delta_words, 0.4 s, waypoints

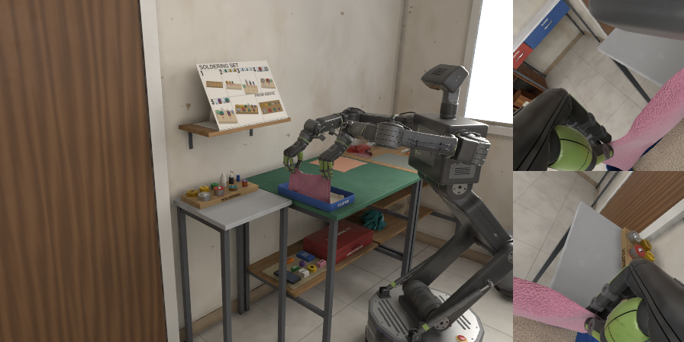R 170 587 1807, -4 100 -1, -87 -4 -50, 0, tips 15 34 124, 21 47 125, 4 48 125, -12 47 121, -28 49 109. L 296 562 1666, -3 100 -3, 88 4 48, 0, tips 16 -36 126, 21 -50 125, 4 -49 126, -13 -47 122, -28 -49 109. Base. Camera 711, 0 31 95, 100 0 0

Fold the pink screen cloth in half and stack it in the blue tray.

R right 16 down 18 away 14 tipnear 2 tipleft 2t502516495i499490496m500496497r500500500l500500500 L right 18 down 22 away 18 tipnear 1 tipleft 1t501476491i499509496m501507496r500500500l501499500 B500500500
